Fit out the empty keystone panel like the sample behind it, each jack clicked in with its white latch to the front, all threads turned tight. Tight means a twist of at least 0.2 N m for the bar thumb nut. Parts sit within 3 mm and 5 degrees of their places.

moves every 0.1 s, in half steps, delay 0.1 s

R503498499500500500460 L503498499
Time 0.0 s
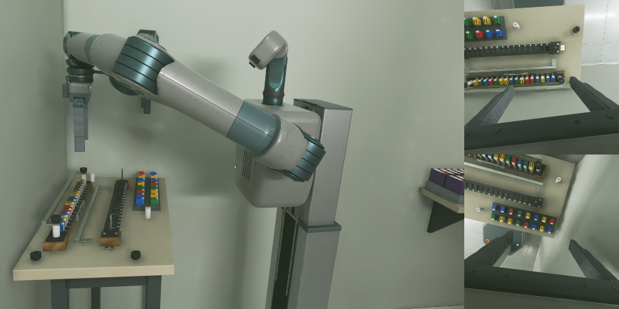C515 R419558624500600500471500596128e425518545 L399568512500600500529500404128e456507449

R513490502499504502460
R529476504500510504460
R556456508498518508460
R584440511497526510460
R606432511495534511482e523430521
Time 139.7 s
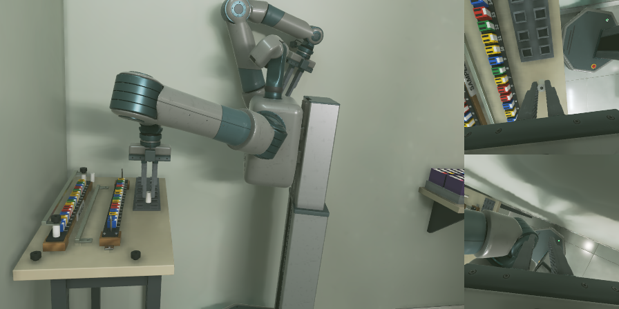C515 R558534663468594508587526543030e500455639 L440614546500600500598500520016e449524465

L466468404
L460486385e576532413
L455496376e578536416
L456498374e578534425
L455498376
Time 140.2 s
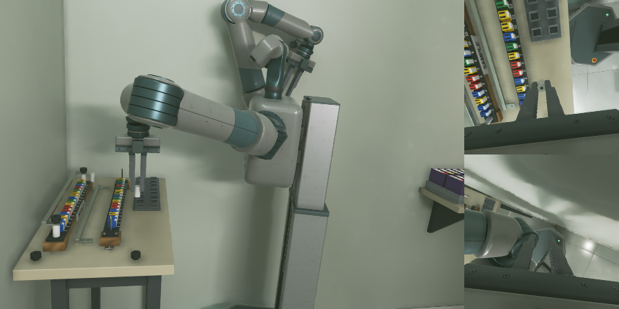C515 R558534663468594508587526543030e500455639 L433606528500600501598499520016e463526450

L456498379
L460504392
L468510412
L481510445
L491506473
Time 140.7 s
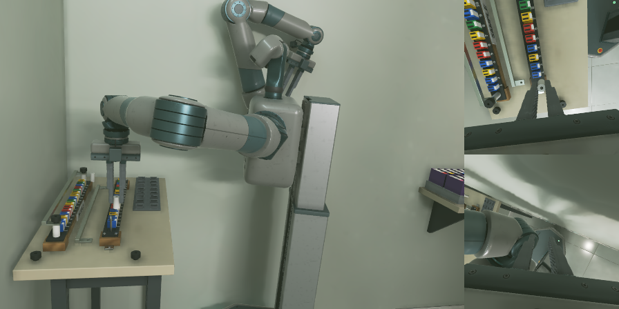C515 R558534663468594508587526543030e500455639 L424607505500600501598499520016e476533438

hold
hold
hold
hold
L502504501
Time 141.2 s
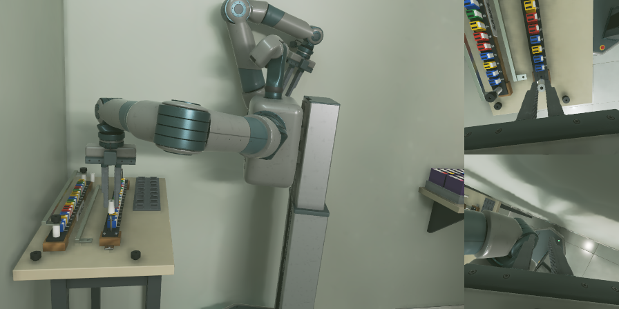C515 R558534663468594508587526543030e500455639 L423608501500600500598500520016e478535437

L502510501
L502516501
L502522501
L504526502
L504528502e498504499
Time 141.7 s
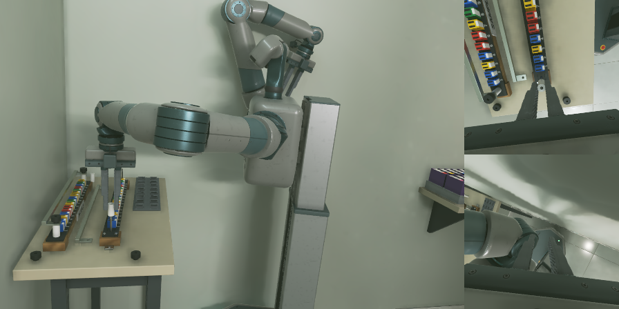C515 R558534663468594508587526543030e500455639 L423611501500600500598500520016e477536437

L504520502
hold
hold
hold
L502504501
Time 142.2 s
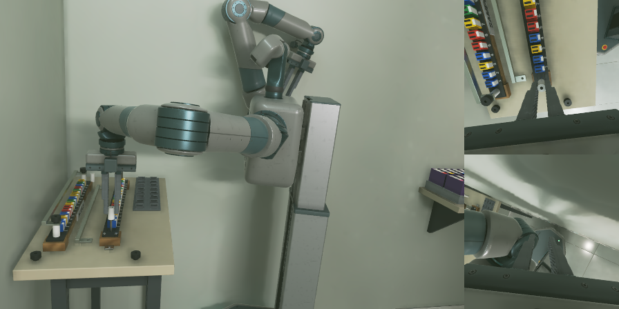C515 R559534663467594508587526543030e500455639 L423613501499600500598501520016e477536437

L502496501
L503498504
L502498505
hold
hold
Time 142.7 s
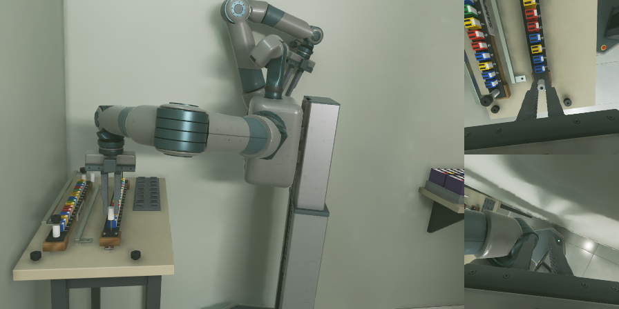C515 R558534663468594508587526543030e500455639 L423613501500600500598500520016e477536437

L504498502
L504498497
hold
hold
L500500500
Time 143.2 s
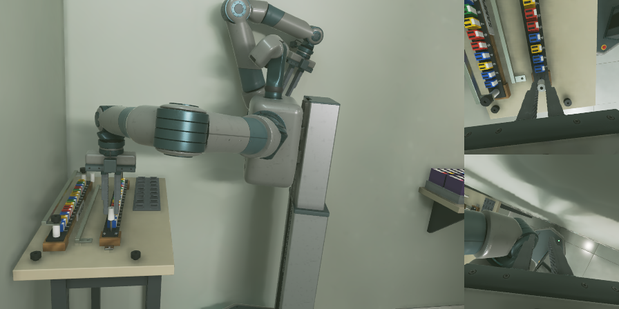C515 R558534663468594508587526543030e500455639 L423613501500600500598500520016e477536437

L499500502
L498500504
hold
L504498505
L507498504
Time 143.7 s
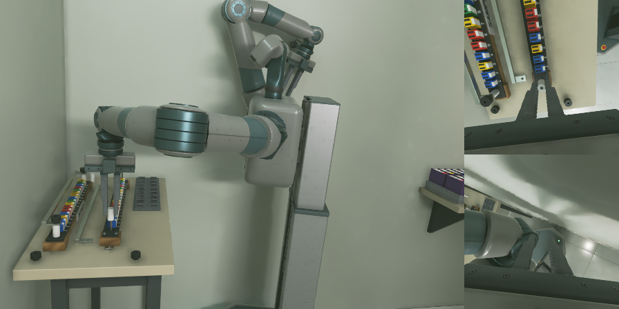C515 R558534663468594508587526543030e500455639 L422614501500600500598500520016e477536437

L509498505
hold
L504498502
hold
L502498501
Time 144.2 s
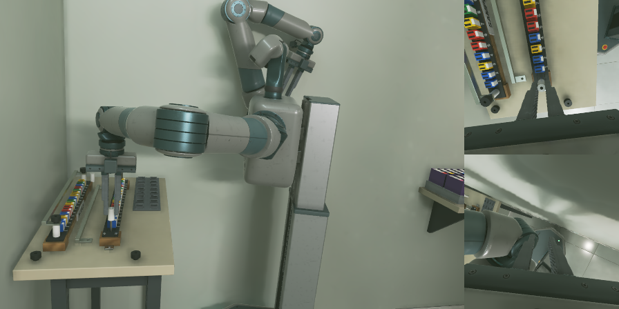C515 R558534663468594508587526543030e500455639 L423614501499600500598501520016e477536437

hold
L502502501
L502504501
hold
L501502503
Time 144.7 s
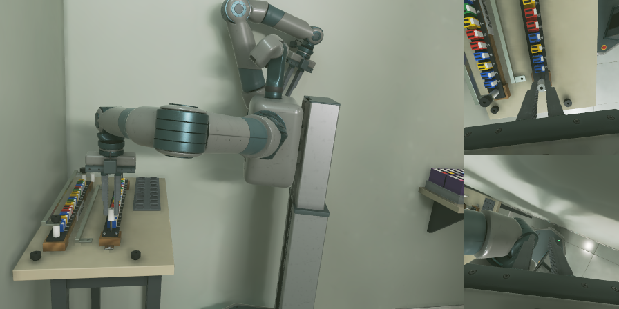C515 R558534663468594508587526543030e500455639 L423614501500600500598500520016e477536437

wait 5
L504496502
hold
hold
L504512502
L503528504
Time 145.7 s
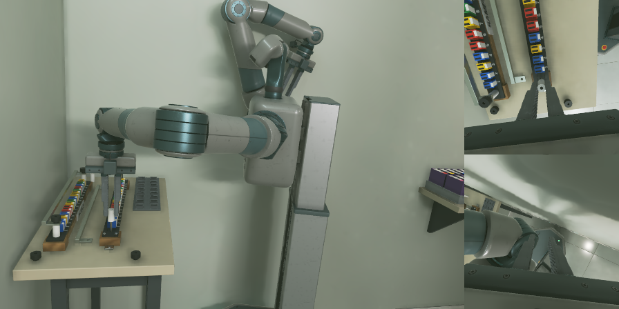C515 R558534663468594508587526543030e500455639 L423614501500600500598500520016e477536437

L504538502
L503540504
L504532502
L504524502
L504514502
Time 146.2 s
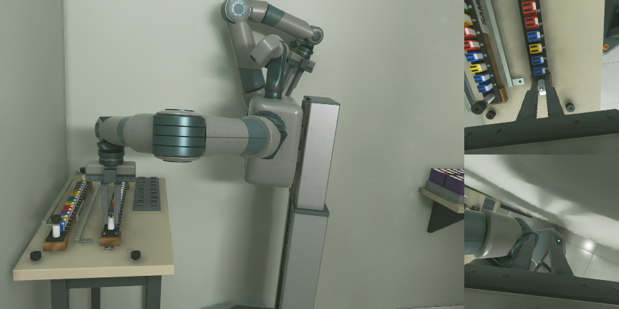C515 R558534663468594508587526543030e500455639 L423621501500600500598500520016e476539437

hold
hold
hold
L503500504500500500515
hold
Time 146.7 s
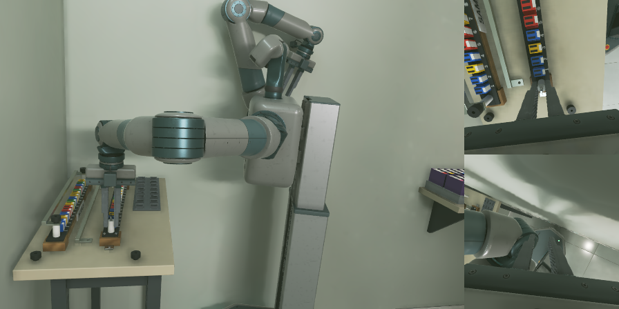C515 R558534663468594508587526543030e500455639 L423623501500600500598500520016e476540437

hold
hold
L502476501500502500500
L502440501500506500500e506478501
L496414512500510500500e502462505
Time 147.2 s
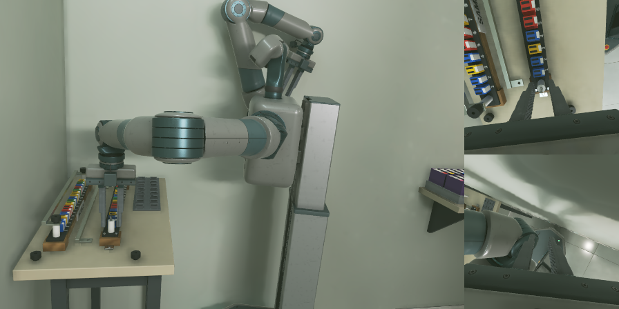C515 R558534663468594508587526543030e500455639 L423622501500600500598500519031e476540437

L488410532499516502500
L475430562500520500500
L460458592500524500500
L449482613498526499500
L444494624500526500500e396462595
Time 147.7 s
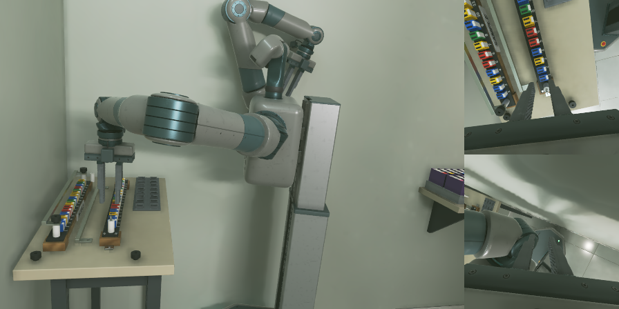C515 R558534663468594508587526543030e500455639 L418608511500600500600500507031e471532442

L444498628500528500500
L444496628502526501500
L444496628502528501500
L444498628502526501500
L444498628499528502500
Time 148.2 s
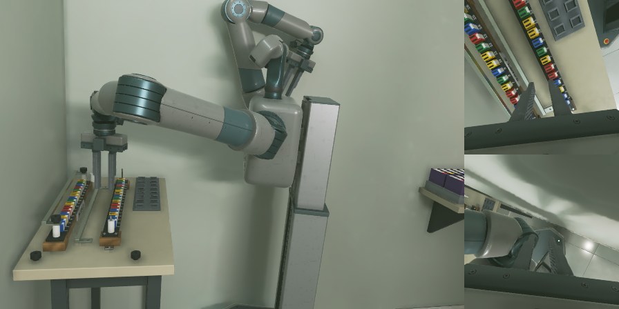C515 R558534663468594508587526543030e500455639 L406608536500600500599500488031e450526462

L444500628499528502500e426494619
L444498628501528503500e431498622
L444498628502526501500e437504623
L444498628502526501500e444508624
L442498628502526501500
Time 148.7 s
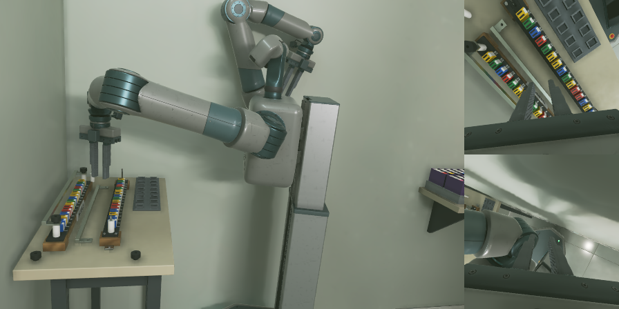C515 R558534663468594508587526543030e500455639 L395608562501600500595499470031e435525486

L442498628501526503500
L443498626501526503500
L445498627501528503500
L443498626501528503500
L443498626501528503500
